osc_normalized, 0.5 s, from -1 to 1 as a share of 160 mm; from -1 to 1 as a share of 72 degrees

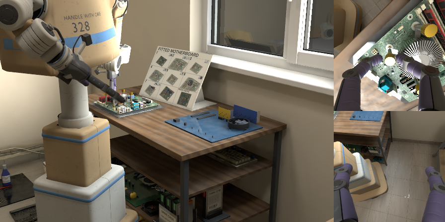R 323 -312 369, 19 74 -65, 93 -35 -12, 126, tips 0 -74 146, 0 74 147. L -175 551 79, 0 1 -100, -39 92 1, 23, tips 0 20 147, 0 -20 147. Base. Camera 921 -1224 651, -39 87 -30, 91 41 -1

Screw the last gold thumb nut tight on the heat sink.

[0.000, 0.000, 0.000, 0.000, 0.000, 0.000, -1.00, 0.000, 0.000, 0.000, 0.000, 0.000, 0.000, 0.002, -0.002, 0.003, 0.000, 0.000, 0.000, 0.99, 0.000, -0.036, 0.001, 0.000, 0.038, 0.000, 0.000, 0.000, 0.000]
